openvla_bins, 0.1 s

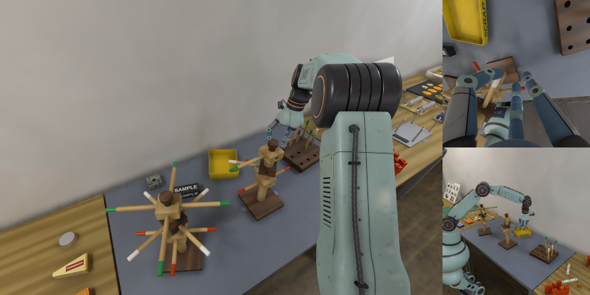R 229 -18 795, -14 79 59, 94 29 -16, 31, tips 0 -34 147, 14 13 156, -15 8 156. Base. Head -29 42. Camera 730, 0 -74 -67

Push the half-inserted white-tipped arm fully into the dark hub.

128 128 128 128 128 128 54 128 128 128 128 128 128 128 128 128 128 128 128 128 128
